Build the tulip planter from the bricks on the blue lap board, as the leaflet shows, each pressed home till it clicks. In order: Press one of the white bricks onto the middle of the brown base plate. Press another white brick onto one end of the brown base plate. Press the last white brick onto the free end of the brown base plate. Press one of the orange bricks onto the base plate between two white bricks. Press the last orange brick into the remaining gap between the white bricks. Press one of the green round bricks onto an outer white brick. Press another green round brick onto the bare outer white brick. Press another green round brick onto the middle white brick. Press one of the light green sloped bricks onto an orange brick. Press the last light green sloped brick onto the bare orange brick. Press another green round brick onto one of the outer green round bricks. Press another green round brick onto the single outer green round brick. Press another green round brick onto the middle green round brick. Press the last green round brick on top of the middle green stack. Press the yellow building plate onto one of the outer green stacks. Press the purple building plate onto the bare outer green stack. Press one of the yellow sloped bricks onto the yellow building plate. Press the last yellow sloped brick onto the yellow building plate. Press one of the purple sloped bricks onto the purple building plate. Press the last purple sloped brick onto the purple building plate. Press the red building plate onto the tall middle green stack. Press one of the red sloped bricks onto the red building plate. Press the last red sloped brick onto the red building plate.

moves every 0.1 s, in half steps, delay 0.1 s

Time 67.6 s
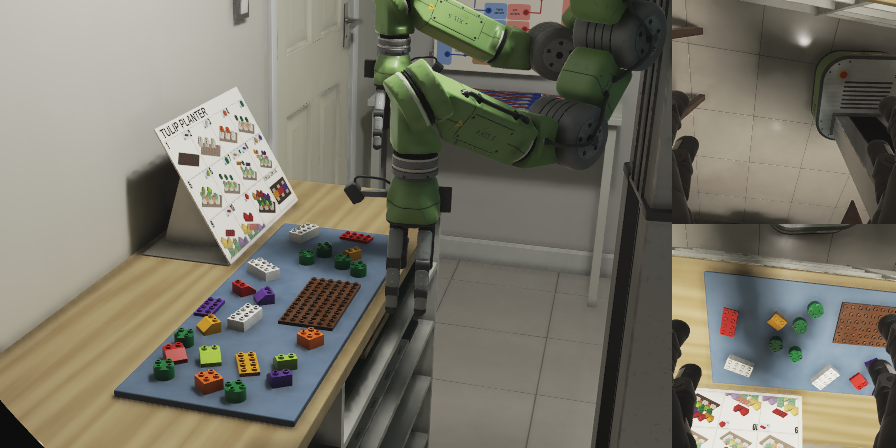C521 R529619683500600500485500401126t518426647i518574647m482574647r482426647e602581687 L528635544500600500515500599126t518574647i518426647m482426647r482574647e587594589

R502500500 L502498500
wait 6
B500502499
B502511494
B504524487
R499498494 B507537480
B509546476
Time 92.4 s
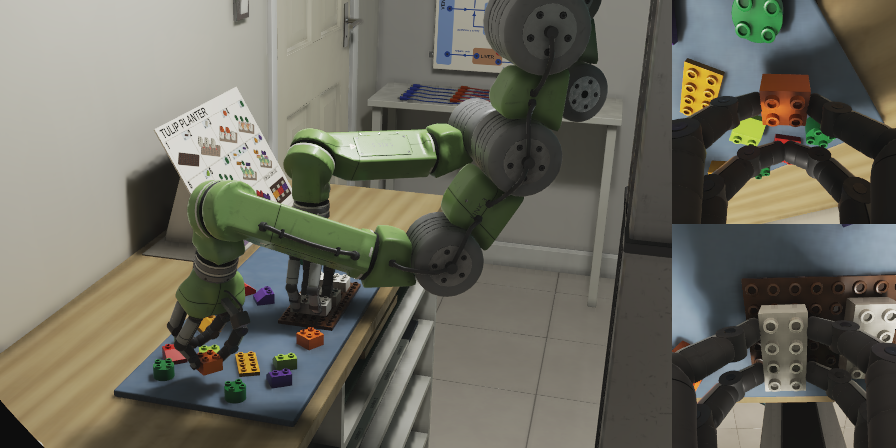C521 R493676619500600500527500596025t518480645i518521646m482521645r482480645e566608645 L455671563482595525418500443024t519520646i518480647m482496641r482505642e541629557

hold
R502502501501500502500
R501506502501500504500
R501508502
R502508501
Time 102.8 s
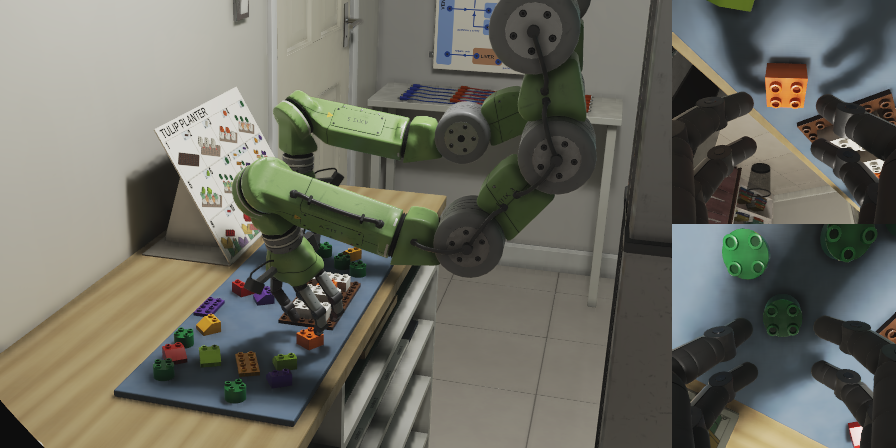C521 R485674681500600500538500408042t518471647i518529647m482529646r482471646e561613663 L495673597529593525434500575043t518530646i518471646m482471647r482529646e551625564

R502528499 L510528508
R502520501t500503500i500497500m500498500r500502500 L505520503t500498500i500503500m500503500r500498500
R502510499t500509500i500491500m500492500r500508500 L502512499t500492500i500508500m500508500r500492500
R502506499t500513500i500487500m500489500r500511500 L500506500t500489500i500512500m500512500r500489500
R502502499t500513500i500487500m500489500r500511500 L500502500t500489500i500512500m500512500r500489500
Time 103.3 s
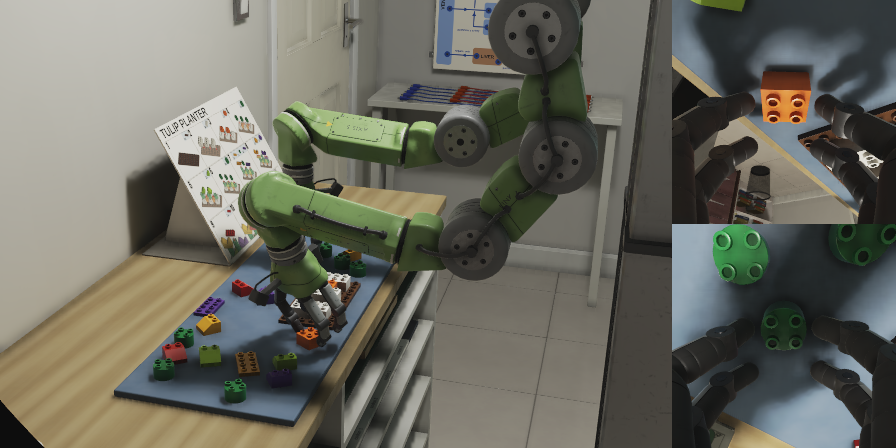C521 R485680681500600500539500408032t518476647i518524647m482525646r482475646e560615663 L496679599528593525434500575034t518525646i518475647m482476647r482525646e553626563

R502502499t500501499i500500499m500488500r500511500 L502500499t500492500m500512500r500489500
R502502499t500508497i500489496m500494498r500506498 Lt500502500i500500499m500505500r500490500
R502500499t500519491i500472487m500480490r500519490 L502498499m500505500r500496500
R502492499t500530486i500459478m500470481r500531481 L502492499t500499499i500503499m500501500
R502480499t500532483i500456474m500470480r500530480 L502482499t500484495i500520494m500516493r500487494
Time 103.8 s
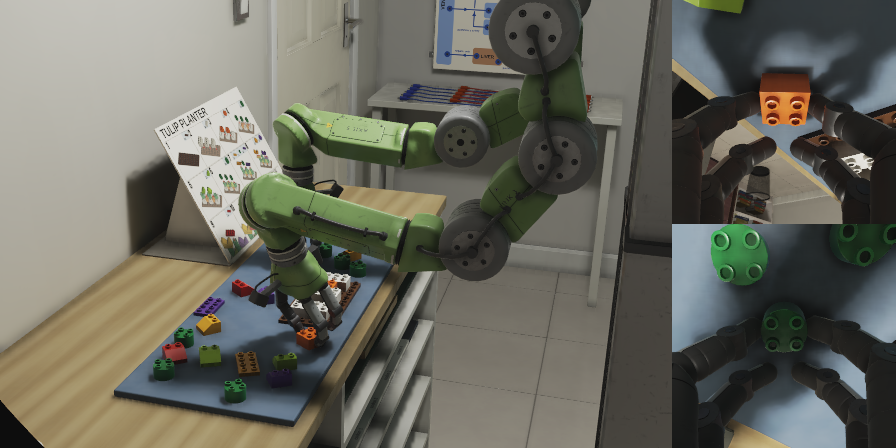C521 R485680681500600500539500408026t518480647i518522647m482510644r482489644e560615663 L496679599528593525434500575030t518523647i518477647m482487647r482512646e553626563

R502464499t500532484i500455475m500476485r500525485 L502470501t500473489i500535484m500530483r500472484
R502452499i500455474 L502458508498496501500t500467483i500545474m500537474r500464475
R502464499 L504454536497482503500t500468484m500531478r500469479
L502456570493464506500
L505472594489452507500
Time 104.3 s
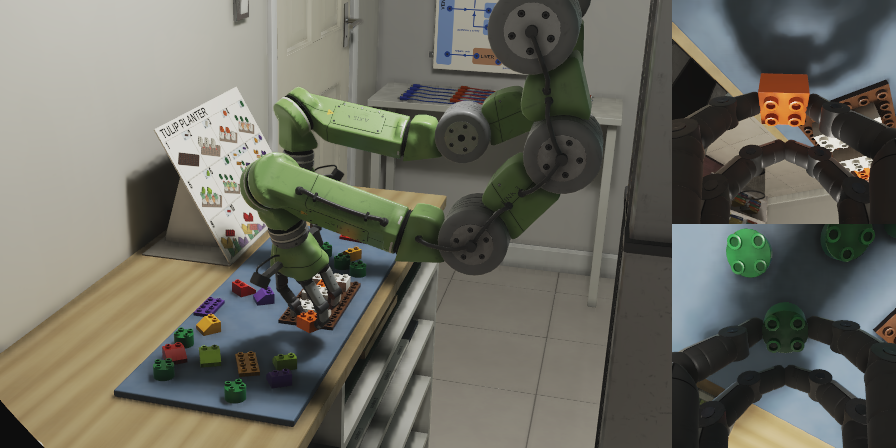C521 R485672681500600500539500408025t518481646i518521647m482505641r482495641e561613663 L496670603524594525428500569024t518519646i518479647m482496643r482506643e553625565

L503486603488448508500t500470485
L504502600489448507500
L504510592491452506500
L505516565493466504500
L501518535497482503500
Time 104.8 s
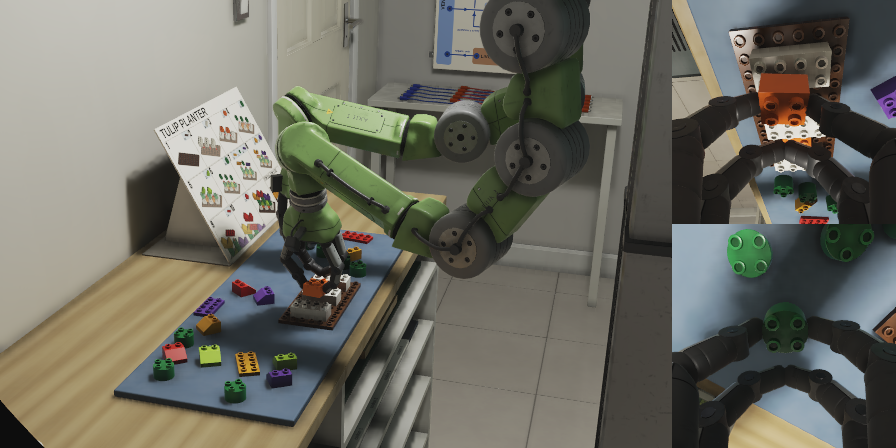C521 R485672681500600500539500408025t518481646i518521647m482505641r482495641e560613663 L496669628508597522405500532024t518520646i518479647m482496643r482506643e552629571

L501514512501492502500
hold
hold
hold
L500502500
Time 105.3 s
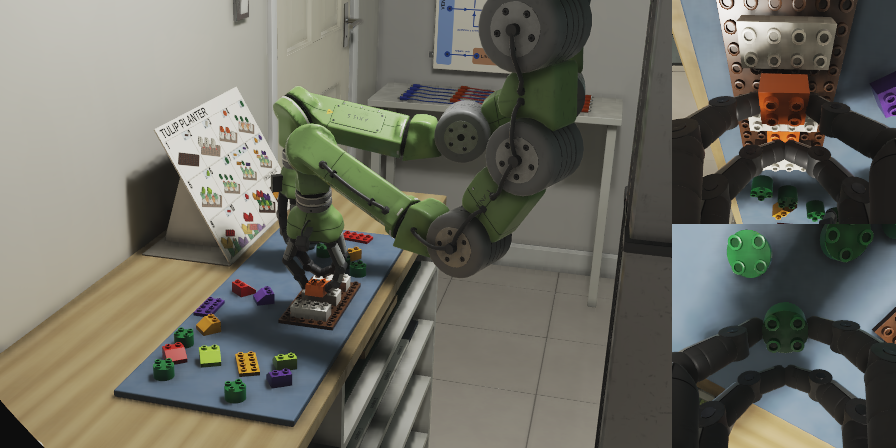C521 R485672681500600500539500408025t518481646i518521647m482505641r482495641e560613663 L496671631506597522404500527024t518520646i518479647m482496643r482506643e552629572

L500506500499500498500
L502508499
L502508499
L503504503
L503500505502500499500
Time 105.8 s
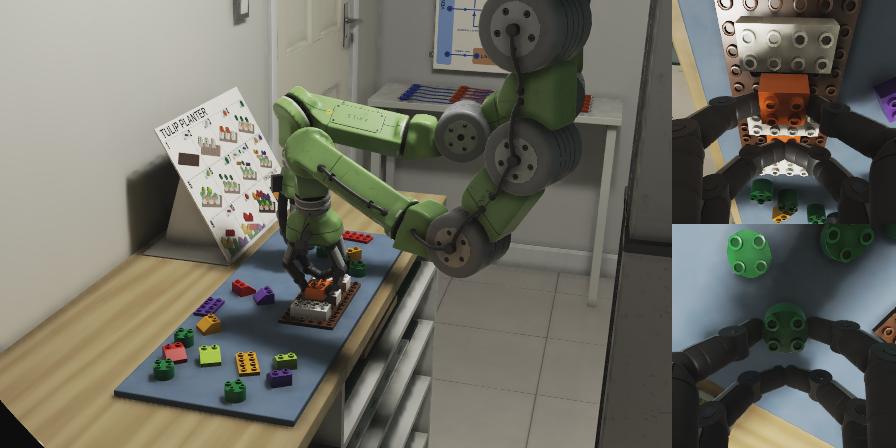C521 R485672681500600500539500408025t518481646i518521647m482505641r482495641e560613663 L496673631507597522404501527024t518520646i518479647m482496643r482506643e552629572

L502500501508500498500
L501502496515500496500
L500504492517500495500
L500504494517500495500
L499506496514500498500
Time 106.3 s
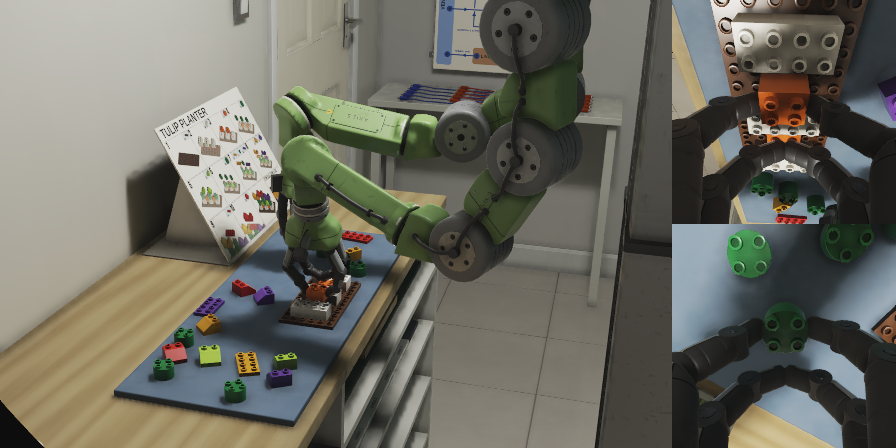C521 R485672681500600500539500408025t518481646i518521647m482505641r482495641e560613663 L497673631510595531404501527024t518520646i518479647m482496643r482506643e553631569

L501510496508500500500
L503512495504500499500
L503512497
L500508500
L498504501
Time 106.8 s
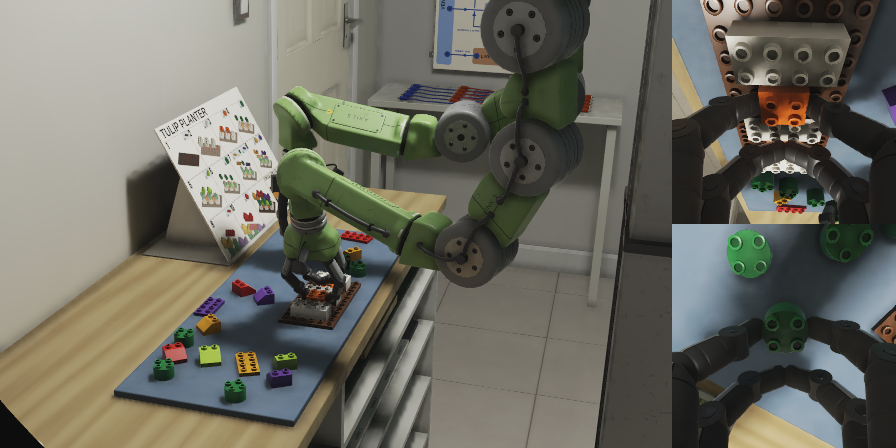C521 R485672681500600500539500408025t518481646i518521647m482505641r482495641e560613663 L496676631511593536404500527024t518519646i518479647m482496643r482506643e554631568

L500508500
L503512497
L503518497
L505524497
hold
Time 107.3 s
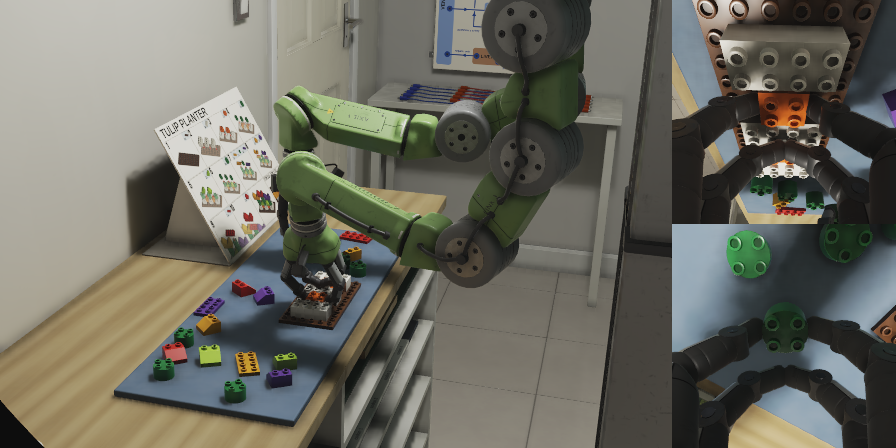C521 R485672681500600500539500408025t518481646i518521647m482505641r482495641e560613663 L496677631510593536404500527024t518519646i518479647m482496643r482506643e554631568

hold
L503510497t500476489i500535483m500524485r500477486
L501504498t500492497i500513496m500509496r500491496
L502502499t500501500i500500501m500499500r500500501
L502500499t500501500i500499500r500501500
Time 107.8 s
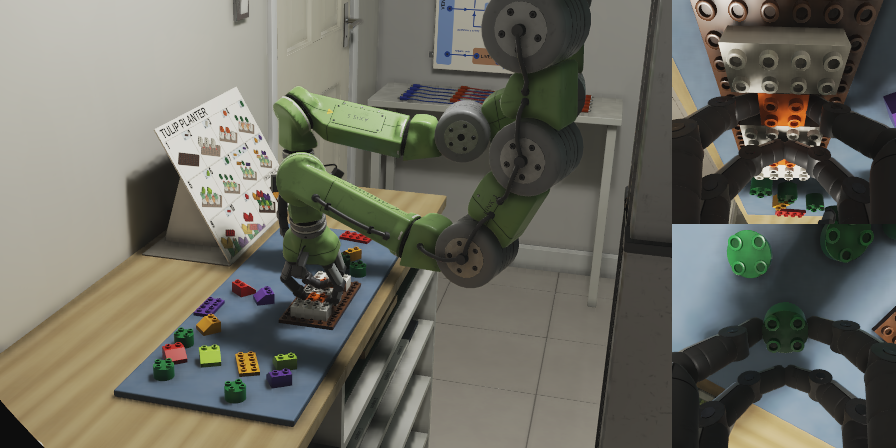C521 R485673681500600500539500408025t518481646i518521647m482505641r482495641e560613663 L496677631511593536404501527027t518521646i518478647m482495644r482506643e554631568

Lt500502500i500499500m500499499r500502500
L501496498t500502500i500499500m500499500r500503500
L501480496t500505500i500495500m500493501r500509501
L497464488498502501500t500510500i500490499m500481502r500518502
R505494495500496500500 L489464458494514502500t501508500i500492500m500481503r500518503
